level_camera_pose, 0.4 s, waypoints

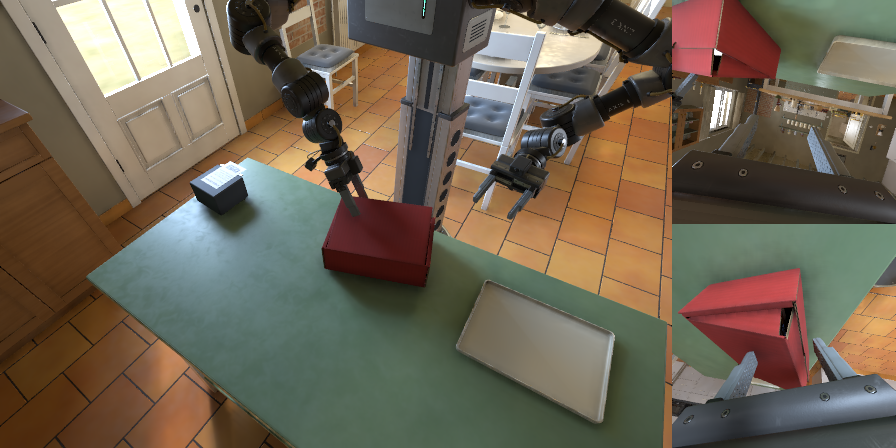R 23 599 657, 38 86 -35, 27 25 93, 78. L 317 540 569, -68 26 -68, 70 0 -71, 70. Camera 1509, -4 71 70, 100 6 0
R506650414538586465527525593078 L579635392432526432570500429070

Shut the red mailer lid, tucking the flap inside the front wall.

R506658415533580450525544586078
